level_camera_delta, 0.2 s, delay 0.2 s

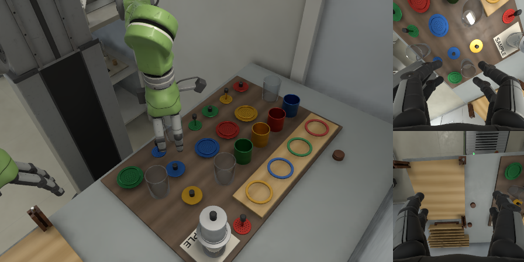R -349 488 276, 0 100 0, 70 0 72, 126, tips 18 -74 147, 18 74 147, -18 74 147, -18 -74 147. L -90 520 484, 0 100 0, 17 0 -99, 68, tips 18 45 147, 18 -39 147, -18 -39 147, -18 39 147. Base. Camera 702, -4 73 68, 100 5 0

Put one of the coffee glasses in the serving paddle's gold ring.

R500500500 L489515489500433500486t500493499i500505500m500505500r500495500 B500500500
